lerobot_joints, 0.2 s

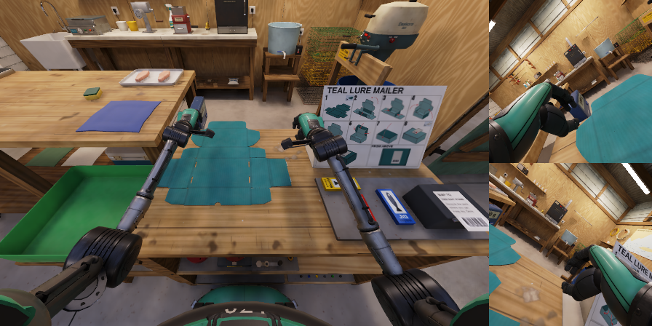R joints 20 19 -14 106 -3 -45 26, 632 -203 125, 60 0 -80, 80 0 60, 21, tips 15 28 124, 23 65 125, 6 65 125, -10 40 66, -21 39 60. L joints 36 12 -16 76 -6 -31 24, 731 198 87, 61 1 -79, -79 0 -61, 21, tips 15 -29 125, 24 -65 126, 6 -65 125, -10 -40 66, -21 -39 60. Torso joints 286. Base. Head 0 42. Camera 124 -3 499, 68 0 -74, 0 -100 0
{"right_j1.pos": 19.6, "right_j2.pos": 19.0, "right_j3.pos": -13.7, "right_j4.pos": 106.5, "right_j5.pos": -3.5, "right_j6.pos": -45.4, "right_j7.pos": 25.5, "right_grip.pos": 22, "right_thumb_x.pos": 14.8, "right_thumb_y.pos": 28.3, "right_thumb_z.pos": 124.1, "right_index_x.pos": 23.5, "right_index_y.pos": 64.6, "right_index_z.pos": 125.0, "right_middle_x.pos": 6.3, "right_middle_y.pos": 64.7, "right_middle_z.pos": 125.0, "right_ring_x.pos": -9.9, "right_ring_y.pos": 40.1, "right_ring_z.pos": 66.2, "right_little_x.pos": -21.0, "right_little_y.pos": 39.0, "right_little_z.pos": 59.6, "left_j1.pos": 35.6, "left_j2.pos": 12.0, "left_j3.pos": -15.9, "left_j4.pos": 75.9, "left_j5.pos": -5.7, "left_j6.pos": -31.0, "left_j7.pos": 24.3, "left_grip.pos": 22, "left_thumb_x.pos": 14.8, "left_thumb_y.pos": -29.2, "left_thumb_z.pos": 124.6, "left_index_x.pos": 24.0, "left_index_y.pos": -64.8, "left_index_z.pos": 125.7, "left_middle_x.pos": 6.0, "left_middle_y.pos": -65.1, "left_middle_z.pos": 125.0, "left_ring_x.pos": -9.8, "left_ring_y.pos": -40.1, "left_ring_z.pos": 66.1, "left_little_x.pos": -21.4, "left_little_y.pos": -38.9, "left_little_z.pos": 59.5, "t1.pos": 285.7, "forward.pos": 0.0, "left.pos": 0.0, "turn_left.pos": 0.0, "pan.pos": -0.1, "tilt.pos": 42.4}

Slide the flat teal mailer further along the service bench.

{"right_j1.pos": 19.3, "right_j2.pos": 18.9, "right_j3.pos": -13.8, "right_j4.pos": 107.4, "right_j5.pos": -4.0, "right_j6.pos": -45.8, "right_j7.pos": 25.6, "right_grip.pos": 22, "right_thumb_x.pos": 14.7, "right_thumb_y.pos": 28.0, "right_thumb_z.pos": 124.1, "right_index_x.pos": 23.5, "right_index_y.pos": 64.6, "right_index_z.pos": 125.0, "right_middle_x.pos": 6.3, "right_middle_y.pos": 64.1, "right_middle_z.pos": 125.3, "right_ring_x.pos": -10.1, "right_ring_y.pos": 40.1, "right_ring_z.pos": 66.7, "right_little_x.pos": -20.7, "right_little_y.pos": 39.0, "right_little_z.pos": 59.5, "left_j1.pos": 35.0, "left_j2.pos": 12.5, "left_j3.pos": -15.8, "left_j4.pos": 77.0, "left_j5.pos": -5.4, "left_j6.pos": -31.3, "left_j7.pos": 24.2, "left_grip.pos": 22, "left_thumb_x.pos": 14.7, "left_thumb_y.pos": -29.2, "left_thumb_z.pos": 124.6, "left_index_x.pos": 24.0, "left_index_y.pos": -64.9, "left_index_z.pos": 125.7, "left_middle_x.pos": 6.0, "left_middle_y.pos": -65.2, "left_middle_z.pos": 125.0, "left_ring_x.pos": -9.8, "left_ring_y.pos": -40.2, "left_ring_z.pos": 66.3, "left_little_x.pos": -21.2, "left_little_y.pos": -38.9, "left_little_z.pos": 59.5, "t1.pos": 285.8, "forward.pos": -24.2, "left.pos": 15.0, "turn_left.pos": 0.0, "pan.pos": -0.2, "tilt.pos": 42.4}
